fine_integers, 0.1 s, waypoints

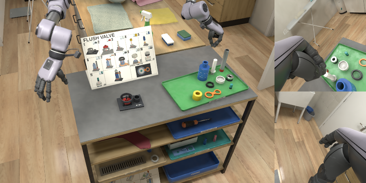R 704 -141 1159, 0 0 -100, 87 -50 0, 96, tips 15 -12 123, 26 105 124, 5 106 125, -16 106 122, -40 102 103. L 260 602 1103, 0 1 -100, 1 -100 -1, 0, tips 15 -42 124, 21 -53 125, 5 -50 125, -11 -40 66, -27 -38 59. Base. Camera 1513 218 1916, -73 -2 -68, -3 100 0
70405,-14069,115862,-27192,-15722,34,9600,1503,-1206,12306,2592,10544,12443,500,10635,12532,-1610,10620,12173,-3973,10203,10318,26034,60189,110310,-31356,-185,-4,0,1490,-4211,12374,2094,-5298,12508,500,-5036,12467,-1129,-3988,6589,-2704,-3757,5935,0,0,0

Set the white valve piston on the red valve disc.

70449,-14066,115816,-27100,-15903,-24,9600,1499,-1201,12307,2591,10539,12445,500,10631,12533,-1610,10615,12175,-3972,10200,10320,24629,61435,107811,-31379,-292,76,703,1488,-3156,12381,2194,-6286,12570,500,-6274,12525,-1132,-3991,6517,-2706,-3758,5849,-6,-4,0
